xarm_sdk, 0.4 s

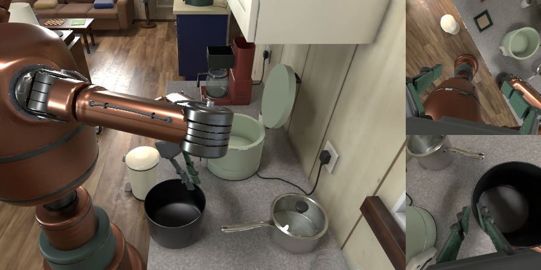R 304 -435 132, 5 -53 -85, -100 -9 0, 21. L 430 -38 626, 0 0 -100, 0 -100 0, 138. Camera -162 -891 847, 59 52 -62, 67 -74 2
right.set_servo_cartesian([304.1, -435.4, 132.0, 180.0, -31.9, -84.9])
right.set_gripper_position(130)
left.set_servo_cartesian([430.3, -38.0, 626.4, 180.0, 0.0, 0.1])
left.set_gripper_position(850)

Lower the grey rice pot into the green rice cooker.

right.set_servo_cartesian([304.3, -435.8, 131.8, 180.0, -31.8, -84.8])
right.set_gripper_position(1)
